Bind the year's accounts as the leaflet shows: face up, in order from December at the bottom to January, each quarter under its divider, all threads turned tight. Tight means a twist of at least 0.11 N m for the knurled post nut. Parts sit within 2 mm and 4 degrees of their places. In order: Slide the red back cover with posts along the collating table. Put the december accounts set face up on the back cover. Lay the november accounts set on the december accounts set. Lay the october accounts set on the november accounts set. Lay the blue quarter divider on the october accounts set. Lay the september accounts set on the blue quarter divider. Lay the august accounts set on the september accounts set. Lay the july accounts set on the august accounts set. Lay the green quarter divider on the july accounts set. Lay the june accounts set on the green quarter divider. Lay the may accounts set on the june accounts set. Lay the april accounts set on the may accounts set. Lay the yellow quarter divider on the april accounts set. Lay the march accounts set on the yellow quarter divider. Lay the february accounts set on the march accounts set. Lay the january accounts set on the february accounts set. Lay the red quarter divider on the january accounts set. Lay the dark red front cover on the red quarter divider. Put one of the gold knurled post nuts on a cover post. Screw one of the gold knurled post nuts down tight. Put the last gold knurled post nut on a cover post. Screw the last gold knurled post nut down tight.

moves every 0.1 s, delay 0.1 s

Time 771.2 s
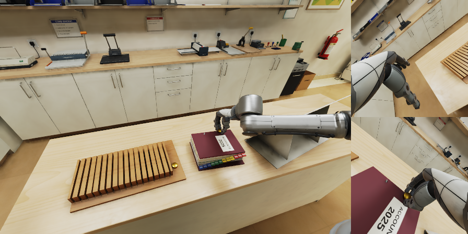C538 R556627385500600500493500600017t516532635i526566635m506565635r489547560e631559310 L358553295500600500521500402104t509510633i525388635m506387635r489387631e346561205 E488538

R500499499500546500500t498517495e474520527
R500499499500548499500t498517495
R500498499500550499500t498517495i498487495m500495498e464518532
R500499499499551499500t498517495e460513533
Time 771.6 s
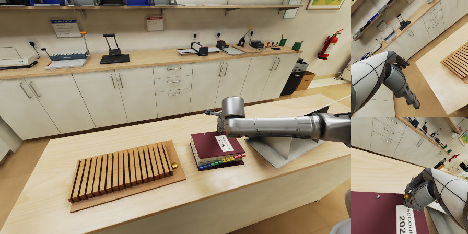C538 R556627385498600500558501582017t515532635i526565635m506565635r489547560e620566320 L358553295500600500521500402104t509510633i525388635m506387635r489387631e346561205 E488538

R500499499499551498500t498517495e458496534
R499498499499550498500t498517495e458479533
R500498499499543498500t498517495e465473526
R500498499499532499500t498517494e472478519
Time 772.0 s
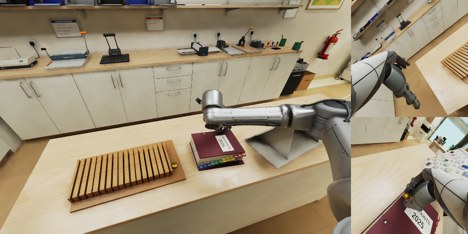C538 R556627385499600500595501533017t515532635i526565635m507565635r489547560e606561332 L358553294500600500522500402104t509510633i525388635m506387635r489387631e346561205 E488538

R500498499500518499500t498518495
Rt498518495
Rt498519494i497486495m500494497
R501498500499500500500t498519494
